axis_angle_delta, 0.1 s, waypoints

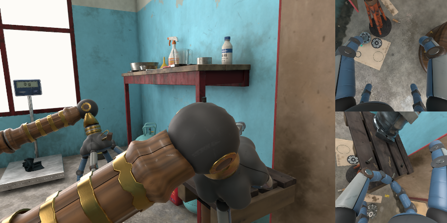R 728 -208 589, 67 47 -57, 58 -82 0, 3, tips 0 -11 163, 131 0 169, 0 11 163, -133 0 168. L 539 245 451, 13 -38 -91, -48 -83 28, 195, tips 0 110 179, 110 0 179, 0 -110 179, -110 0 179. Camera 393 -535 820, 46 88 -15, 88 -47 -3

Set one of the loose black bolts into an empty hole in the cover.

right position: 0.0 0.0 2.0; rotation: -0.30 -0.28 -0.91 0.2; gripper: 0.0; thumb: 0.0 0.2 -0.2; index: -0.1 0.0 0.1; middle: -0.1 -0.3 -0.2; ring: 0.0 0.0 -0.1
left position: 0.0 0.0 0.0; rotation: 0.30 -0.85 0.44 0.1
